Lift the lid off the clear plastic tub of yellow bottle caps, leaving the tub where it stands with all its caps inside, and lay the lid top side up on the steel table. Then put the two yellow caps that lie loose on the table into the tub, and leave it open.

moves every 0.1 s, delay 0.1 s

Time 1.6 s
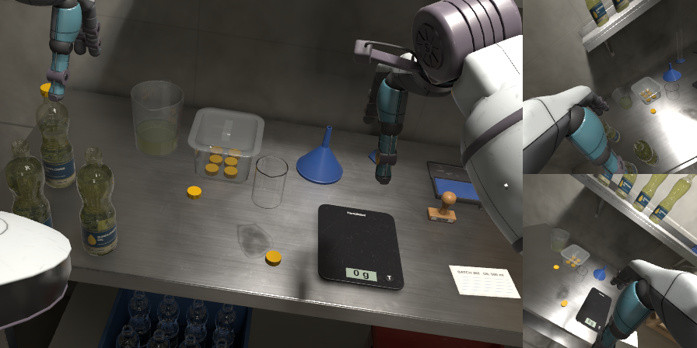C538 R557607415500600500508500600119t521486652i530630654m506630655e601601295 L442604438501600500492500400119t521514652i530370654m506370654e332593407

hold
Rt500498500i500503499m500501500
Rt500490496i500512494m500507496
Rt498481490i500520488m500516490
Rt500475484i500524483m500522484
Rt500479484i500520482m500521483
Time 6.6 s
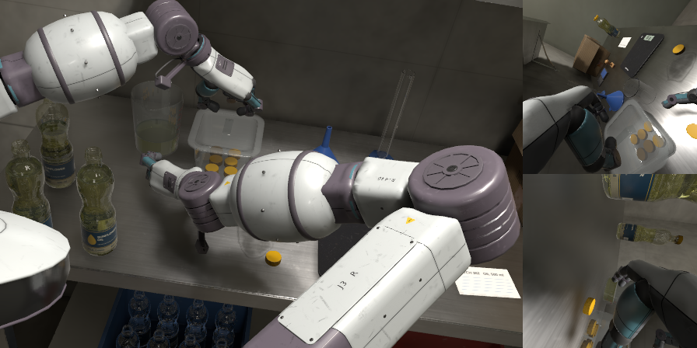C538 R485688488529542586405500532119t521478647i530638649m506638650e577605380 L502660508503590544400500506020t524470634i525414635m508445593e380638435

R500499501 L501500500
R500499501
hold
hold
Le500496500
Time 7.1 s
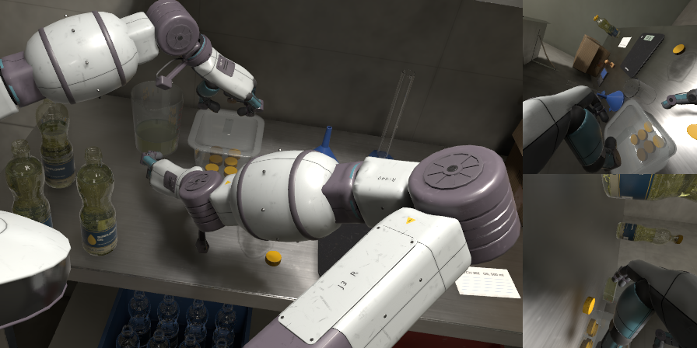C538 R485688488529542586405500532119t521478647i530638649m506638650e577605380 L502660508503590544400500506020t524470634i525414635m508445593e380638435

Le497482498
Re500501500 Le495471496
Re498497500 Le496467494
Le498467494
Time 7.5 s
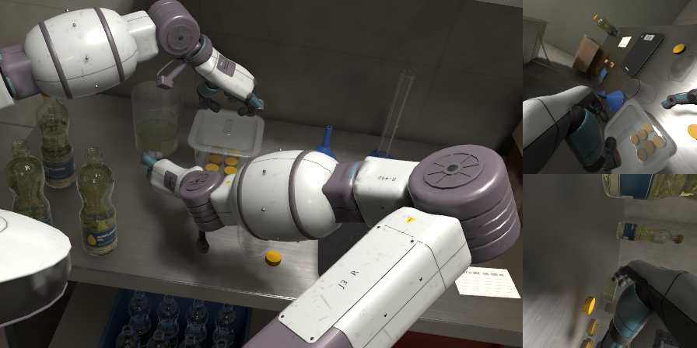C538 R485688488529542586405500532119t521478647i530638649m506638650e576604380 L502660508503590544400500506020t524470634i525414635m508445593e379627433

Le500466493
Le501468492
Le503468491
Le505470491
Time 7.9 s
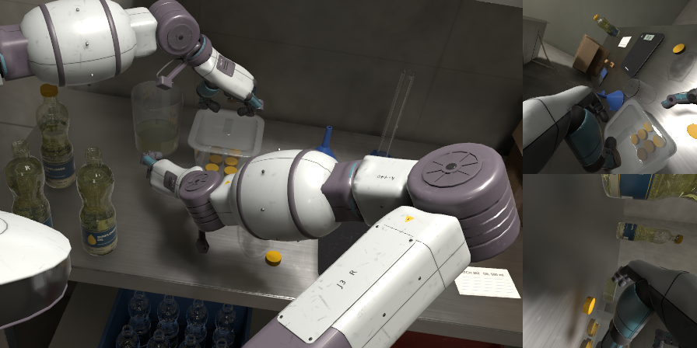C538 R485688488529542586405500532119t521478647i530638649m506638650e576604380 L502660508503590544400500506020t524470634i525414635m508445593e379613430

Le506471490
Le508472490
Le510474490
Le509478491
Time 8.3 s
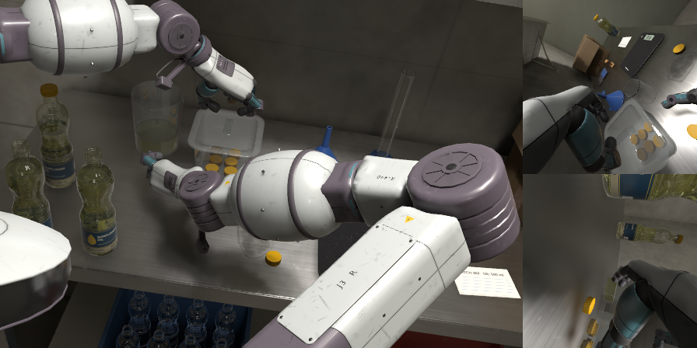C538 R485688488529542586405500532119t521478647i530638649m506638650e576604380 L502660508503590544400500506020t524470634i525414635m508445593e382600425

hold
hold
L499501500
hold
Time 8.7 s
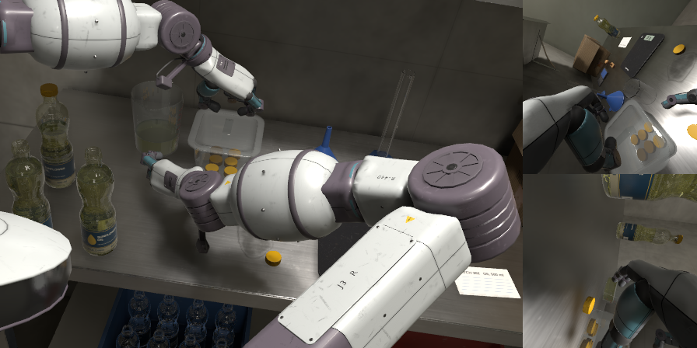C538 R485688488529542586405500532119t521478647i530638649m506638650e576604380 L502660508503590544400500506020t524470634i525414635m508445593e383598424

hold
R510501507 L501508505493500500500
R519503515 L501517511487500501500e514538516
R525507521 L502524515483500501500e522543516
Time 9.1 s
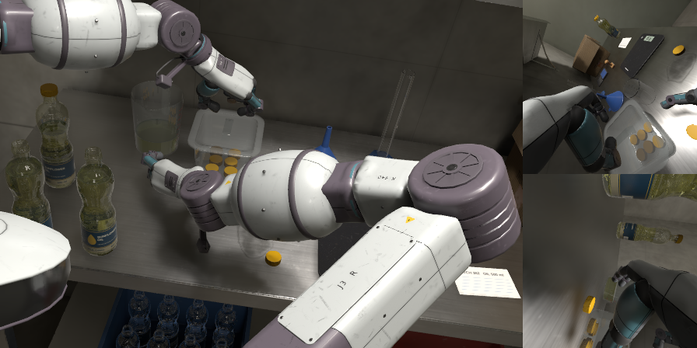C538 R488687490529542586405500532119t521478647i530638649m506638650e578605379 L502662508503592538400500506020t524470634i525414635m508445593e386605428

R526507524 L502525515482500501500e530539512
R524504526 L502524509486501500500e529531510
R520501526 L501524504491501500500
R515501523 L499517502496500500500
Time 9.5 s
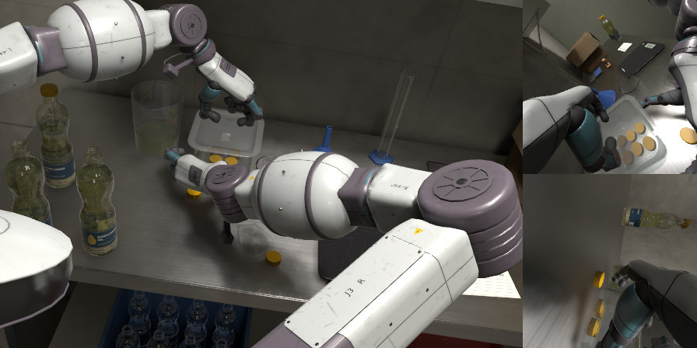C538 R499690500529543586405500532119t521478647i530638649m506638650e580609379 L503673513502599516400500508020t524470634i525413635m508445593e397620432

R510502518 L499513501
R505500510
L499507501
L499507501500500501500
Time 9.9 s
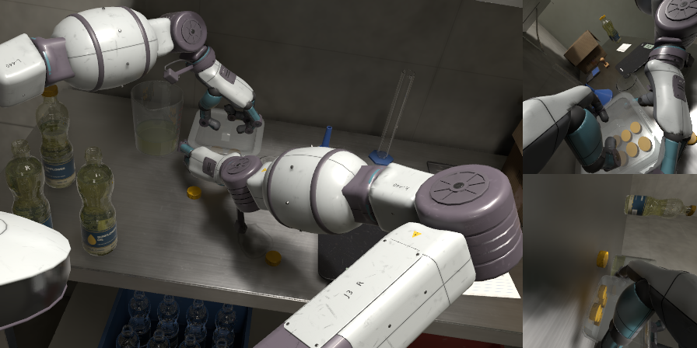C538 R503690506529542586405500532119t521478647i530638649m506638650e580611380 L503676513502599514400501507020t524470633i526414634m508445593e398622432

R500501501500500500500 Li499499502
Rt500502501i500499501m500498501
Rt500505503i500496503m500495503
Ri500495503 Lt500500499
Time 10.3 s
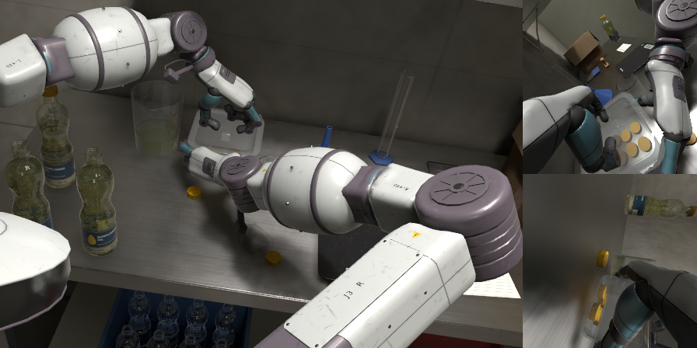C538 R503690506529542586405500532119t521479648i530637650m506636651e580611380 L503676513502599513400501507020t524470633i525414634m508445593e398622432

R501502501t500504503i500493504m500495503 Li499499503
R501502501t500503502i500498501m500500499
Rt500512502i500490503m500495500
Rt501526505i500481505m500491501 Lt500500501
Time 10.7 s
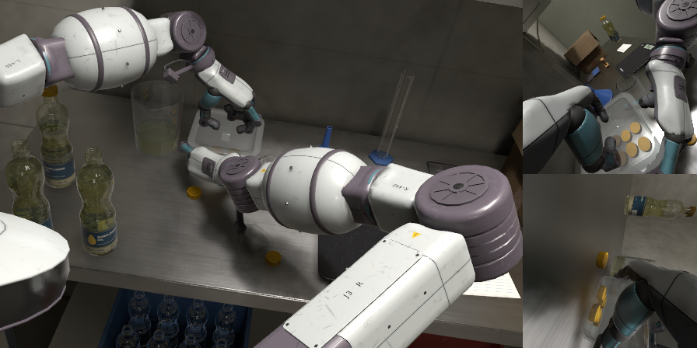C538 R503690506529542586405500532119t521482650i530634651m506634652e580611380 L503676513502599513400501507020t524470632i525414635m508445593e398622432

Rt501537504i500475505m500486502
L499507502i499498503
Rt501536505i499479505m500486502
Ri499480505
hold
Li499497503
